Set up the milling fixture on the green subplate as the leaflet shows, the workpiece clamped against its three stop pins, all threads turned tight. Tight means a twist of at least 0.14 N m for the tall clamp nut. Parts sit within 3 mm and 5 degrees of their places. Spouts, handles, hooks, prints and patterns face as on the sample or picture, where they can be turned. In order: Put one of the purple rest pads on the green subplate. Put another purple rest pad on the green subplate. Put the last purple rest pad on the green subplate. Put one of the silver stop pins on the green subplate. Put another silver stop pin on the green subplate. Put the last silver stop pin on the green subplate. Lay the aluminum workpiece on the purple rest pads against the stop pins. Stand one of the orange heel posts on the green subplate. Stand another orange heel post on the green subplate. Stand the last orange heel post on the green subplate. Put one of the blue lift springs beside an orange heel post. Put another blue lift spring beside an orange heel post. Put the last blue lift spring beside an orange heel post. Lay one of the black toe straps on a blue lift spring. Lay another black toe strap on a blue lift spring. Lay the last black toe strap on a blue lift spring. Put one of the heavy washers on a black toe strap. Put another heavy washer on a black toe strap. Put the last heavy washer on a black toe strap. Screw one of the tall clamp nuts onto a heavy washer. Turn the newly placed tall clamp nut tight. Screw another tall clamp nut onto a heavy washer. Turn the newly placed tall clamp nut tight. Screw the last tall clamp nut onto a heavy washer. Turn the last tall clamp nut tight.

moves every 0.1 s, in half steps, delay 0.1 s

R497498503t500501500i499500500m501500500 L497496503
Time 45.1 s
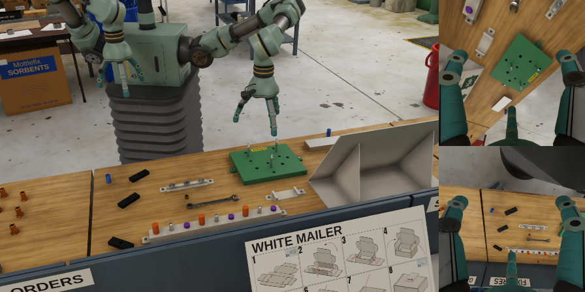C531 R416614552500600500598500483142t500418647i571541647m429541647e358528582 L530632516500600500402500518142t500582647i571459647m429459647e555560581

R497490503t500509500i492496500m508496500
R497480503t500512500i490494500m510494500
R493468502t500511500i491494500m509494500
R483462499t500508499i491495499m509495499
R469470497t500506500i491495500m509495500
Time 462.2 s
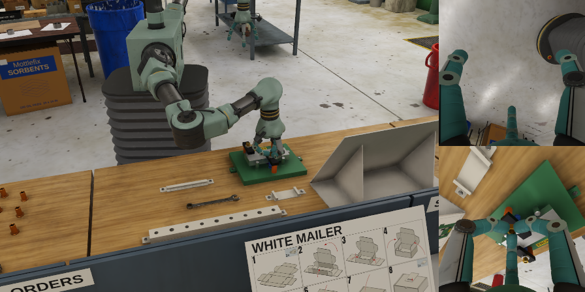C531 R541668523508600503449502586008t500487631i511506632m490506631e476620484 L527632739500600500499500400142t500582647i571459647m429459647e459559753

R504500529500488500500
R501508517
R501514508
R497514503i491495493m507496495
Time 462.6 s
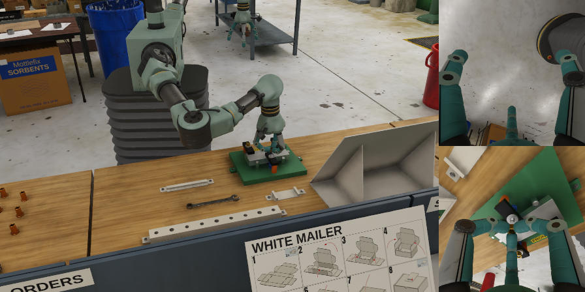C531 R541668528508600504443502582008t500487631i511506632m490506631e480622486 L527632739500600500499500400142t500582647i571459647m429459647e459559753

hold
hold
hold
hold
hold
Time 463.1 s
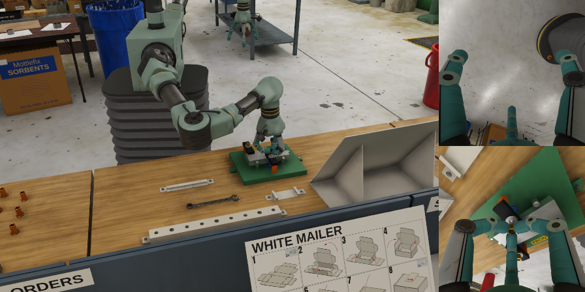C531 R541670529508600504443502582008t500487631i510506632m490506631e480623486 L527632739500600500499500400142t500582647i571459647m429459647e459559753

R498498499
R498498496
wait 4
R498500499
R498504499
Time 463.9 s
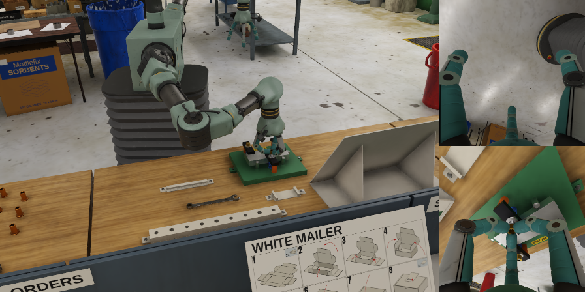C531 R541670528508600504443502582008t500487631i510506632m490506631e480623486 L527632739500600500499500400142t500582647i571459647m429459647e459559753

R498506499
R498508499
R498506499
R497506500
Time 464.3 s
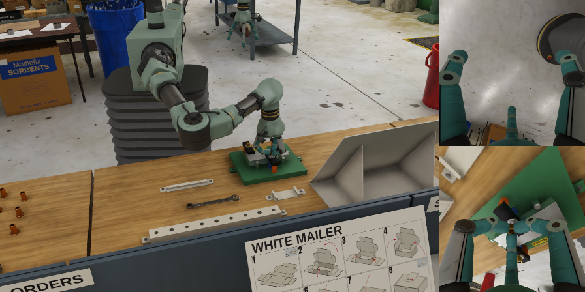C531 R541671528508600504443502582008t500487631i510506632m490506631e479623486 L527632739500600500499500400142t500582647i571459647m429459647e459559753

hold
hold
R498500499i492494494
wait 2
R498500499500516500500
R498500499500532500500
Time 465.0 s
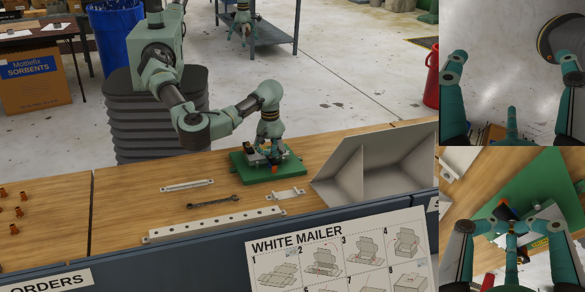C531 R541672528508600504443502582008t500487631i510506632m489505632e479623486 L527632740500600500499500400142t500582647i571459647m429459647e459559753

R498500499498546499500
R498500499498550499500
R498500499498550499500
R498500499501550498500
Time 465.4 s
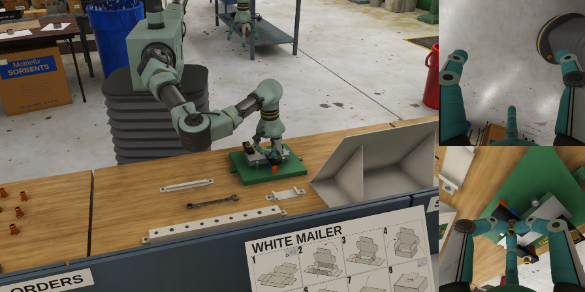C531 R541672528509600502462502592008t500487631i510506632m489505632e480624486 L527632740500600500499500400142t500582647i571459647m429459647e459559753

R498500499501550498500
R498500499500550500500
R498500499500550500500
R498500499500550500500
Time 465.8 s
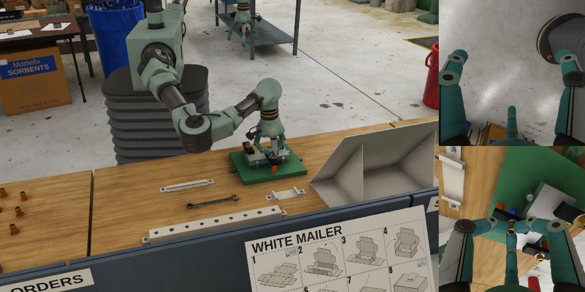C531 R541672528509600499490502599008t500487631i510506632m489505632e480626487 L527632740500600500499500400142t500582647i571459647m429459647e459559753

R497500500500550500500
R497500500498550499500e510504506
R497500500498550499500e510494503
R498500499498548499500
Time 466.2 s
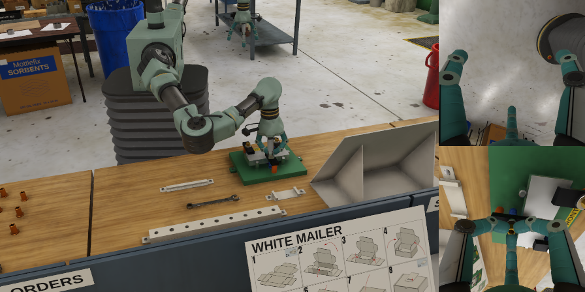C531 R541672528508600497519502598008t500487631i510505631m489505632e482627488 L527632740500600500499500400142t500582647i571459647m429459647e459559753

R498500499500534500500i493494495m509497495
hold
hold
hold
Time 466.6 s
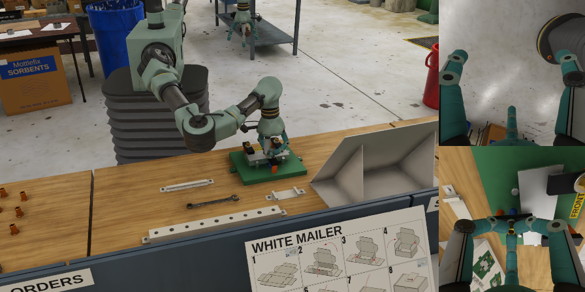C531 R541672528508600495540502592008t500487632i511505631m490506632e483626488 L527632740500600500499500400142t500582647i571459647m429459647e459559753

Rt500504498i494495496m506497497
Rt500501499i498498499m502499499
R497500500t500499500i501500500m499500500
Rt500498500i502501500m498501500
Rt500497500i503502500m497502500
Rt500496500i503502500m497502500
hold
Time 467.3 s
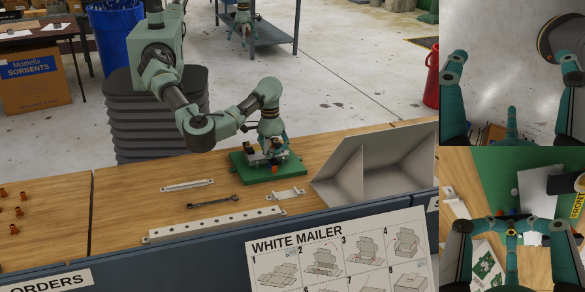C531 R541672528508600495540502592013t500485632i512506632m487507632e483627488 L527632739500600500499500400142t500582647i571459647m429459647e459559753

Ri502502500m498502500
hold
Rt500500501i502501501
R498496499502500501500i501501501
R498496499506500508500m499500501
R498496499511496515500
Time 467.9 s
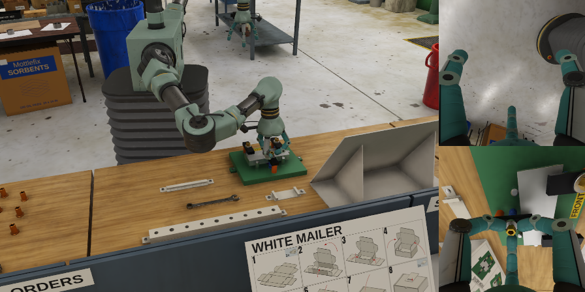C531 R541672528507600495540502592020t500482633i516509632m485509632e483627488 L527632739500600500499500400142t500582647i571459647m429459647e459559753

R498498499508468515500
R498498499505436510500
R498498499502402504500
R498498499502380501500
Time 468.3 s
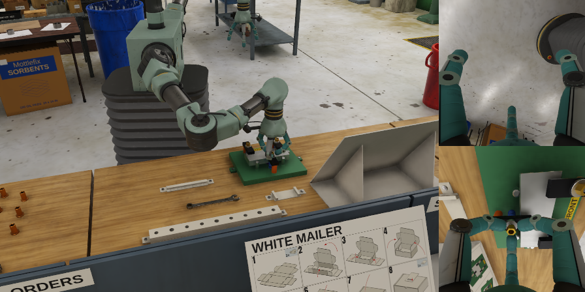C531 R541672528500600500526500597021t500482633i516509633m484509633e484625489 L527632739500600500499500400142t500582647i571459647m429459647e459559753

R498498499501368498500t500499500
R498498499501362498500
R498498499501362498500
R497498500500360500500
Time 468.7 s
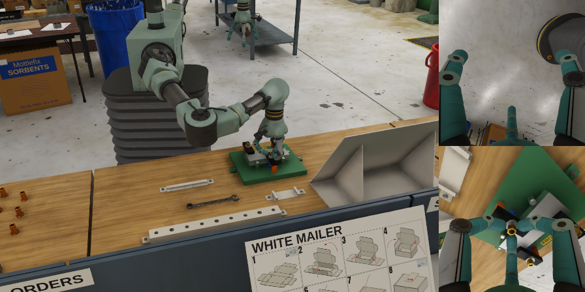C531 R541672528500600500465500594021t500481633i516509633m484509633e484621488 L527632739500600500499500400142t500582647i571459647m429459647e459559753

R497498500500360500500
R497498500500360500500
R498498499501362498500
R498498499501362498500
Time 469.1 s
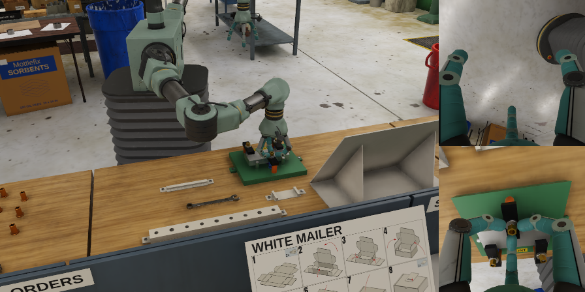C531 R541672528500600500404500529021t500481633i516509633m484509633e484617487 L527632739500600500499500400142t500582647i571459647m429459647e459559753

R498498499502362501500
R497498500500362500500
R498496499500362500500
R497496500501362498500
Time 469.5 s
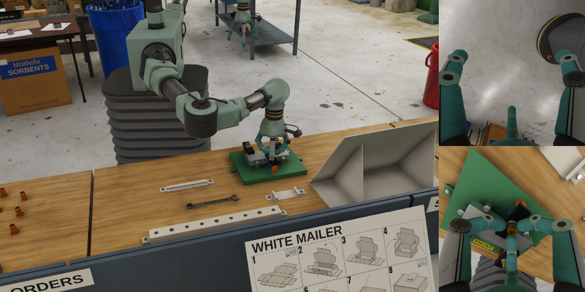C531 R541672528500600500408500461021t500481633i516509633m484509633e484613487 L527632739500600500499500400142t500582647i571459647m429459647e459559753

R498498499502360501500
R497498500502360501500
R498498499500360500500
R498498499501364498500
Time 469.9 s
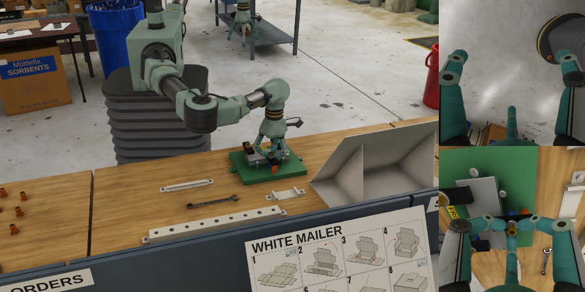C531 R541672528500600500474500403021t500481633i516509633m484509633e485610486 L527632739500600500499500400142t500582647i571459647m429459647e459559753

R498498499501376498500
R497498500502394501500
R497498500500428500500
hold
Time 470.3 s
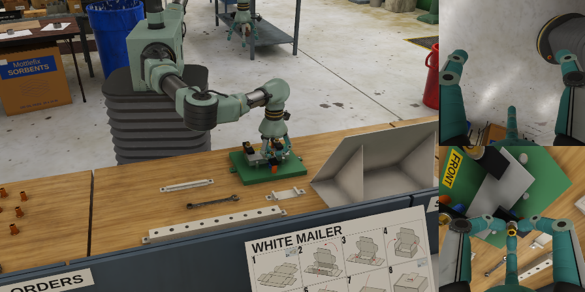C531 R541672528500600500546500411021t500481633i516509633m484509633e484608486 L527632739500600500499500400142t500582647i571459647m429459647e459559753

hold
hold
hold
R500494500t500505500i496497500m505498500
hold
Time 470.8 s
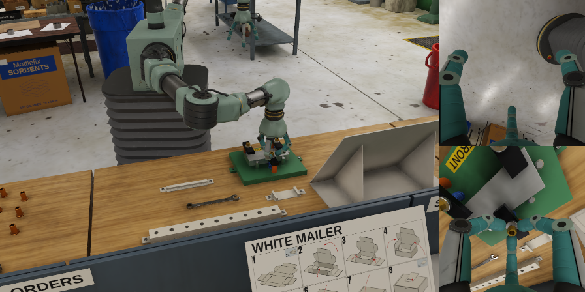C531 R541672528500600500560500420021t500481633i516509633m484509633e485607486 L527632739500600500499500400142t500582647i571459647m429459647e459559753

R500494500t500505500i496497500m505497500
Rt500505500i495498500m505497500
Rt500504500i495498500m501499499
R498496499500504500500t500499500i495498500
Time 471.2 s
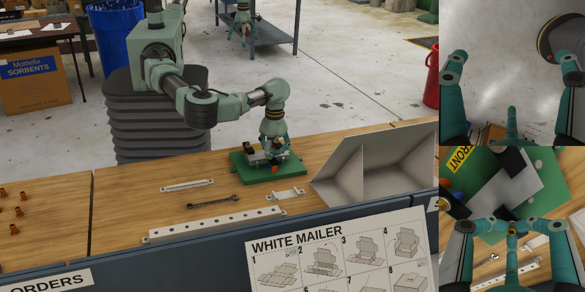C531 R541672528500600500560500420011t500486633i512506633m488507634e485607486 L527632739500600500499500400142t500582647i571459647m429459647e459559753

R498498499500530500500t500502497i497498497m505497496
R498498499500564500500t500504496i495497494m508495494
R497498500500598500500t500506496i494497494m509495495
R497498500500620500500t500505497m507495495
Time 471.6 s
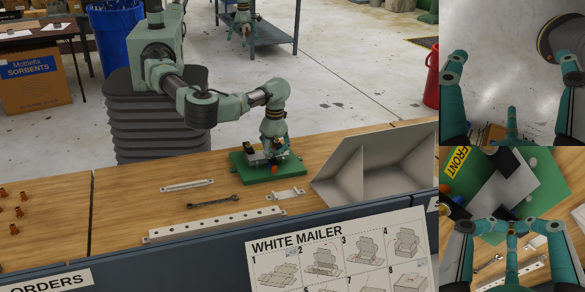C531 R542672528500600500548500412009t500487632i510505633m489507633e485608486 L527632739500600500499500400142t500582647i571459647m429459647e459559753

R497496500500632500500
R497496500498638499500t500505497m508495495
R499496502498640499500t500506497i492496495
R499496502498640499500t500506496i491496494m509494494
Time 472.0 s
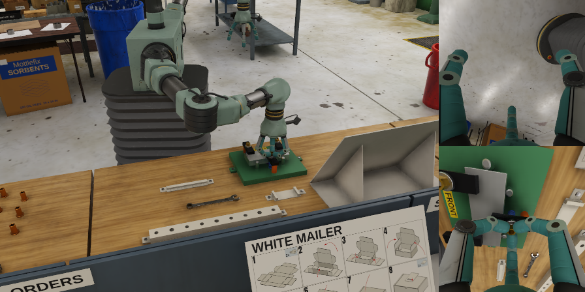C531 R541672528500600500488500401009t500487632i510505632m489507633e484610486 L527632739500600500499500400142t500582647i571459647m429459647e459559753

R499496502500638500500
R497496500500638500500m509493493
R499496502500638500500i491495493
R499496502500638500500
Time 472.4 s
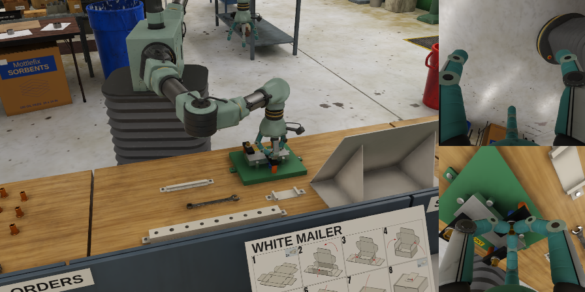C531 R541672528500600500414500449008t500488632i510506632m489507633e484613486 L527632739500600500499500400142t500582647i571459647m429459647e459559753

R499496502497638500500
R499496502497638500500
R500496500497638500500
R500496500500638500500
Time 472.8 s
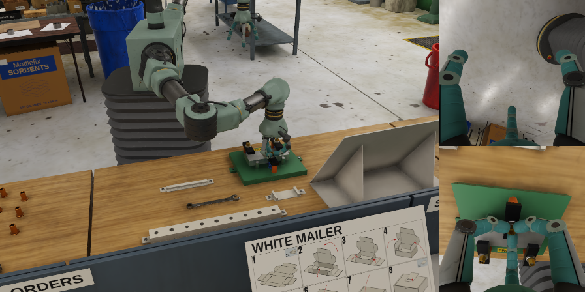C531 R541672528500600500403500526008t500488632i510505632m489507633e484617487 L527632739500600500499500400142t500582647i571459647m429459647e459559753

R500496500500640500500
R500496500498640499500
R500496500498638499500
R500496500498638499500
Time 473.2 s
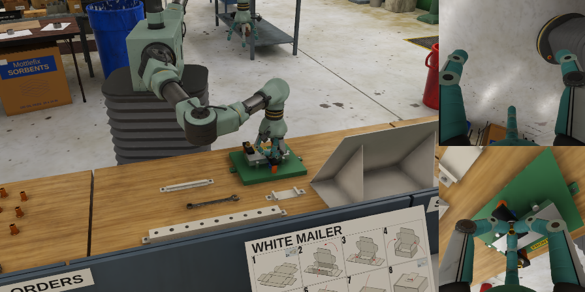C531 R541672528500600500452500588008t500488632i510505632m490507633e484620488 L527632739500600500499500400142t500582647i571459647m429459647e459559753

R500496500500638500500
R500496500500638500500
R500496500500638500500e506518508
R500496500497636500500
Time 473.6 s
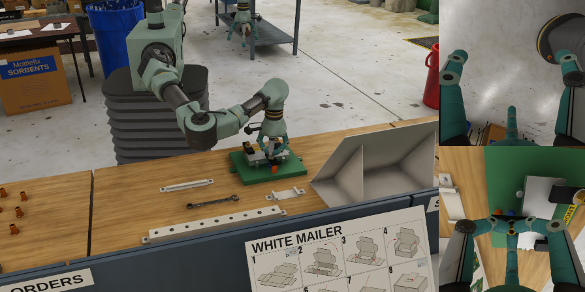C531 R541672528500600500529500596008t500488632i510505632m490506633e484625488 L527632739500600500499500400142t500582647i571459647m429459647e459559753

R498496499499626502500
R498496499500608500500
R498496499500572500500
hold
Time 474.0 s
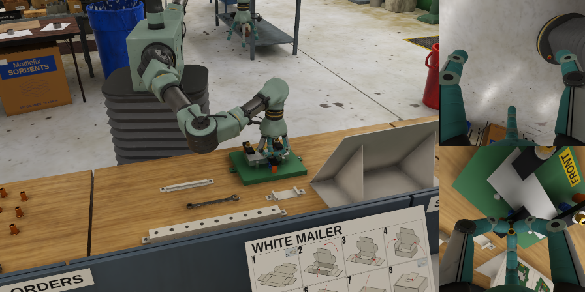C531 R541672528500600500586500551008t500487632i510505632m490506633e484628490 L527632739500600500499500400142t500582647i571459647m429459647e459559753

Rt500504497i493498495m505495496
hold
hold
Rt500502499i496499498m503498499
